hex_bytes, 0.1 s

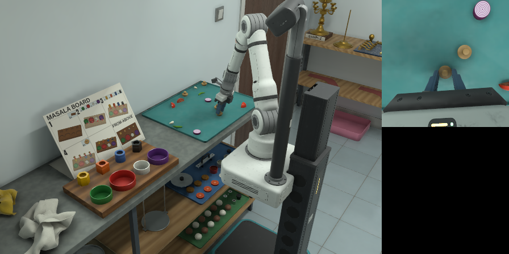R 165 1008 1839, -19 97 14, 60 1 80, 32. Base. Camera 1043, 0 52 86, 100 -1 0

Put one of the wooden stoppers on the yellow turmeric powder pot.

800800800800800800EBD800800800
